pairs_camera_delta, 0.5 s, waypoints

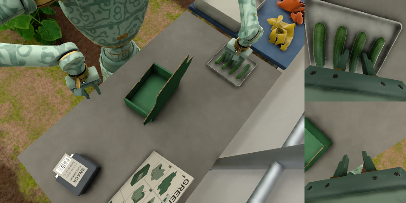R -246 -33 727, 7 51 86, -91 39 -16, 38. L 416 -215 937, -1 37 93, -73 -64 25, 34. Base. Camera 813, 1 -36 -93

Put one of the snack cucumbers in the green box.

R: position x=+0 y=+0 z=+0 | L: position x=+0 y=+0 z=+1 grip=-12 | base forward=+0 left=+0 turn_left=+0.0
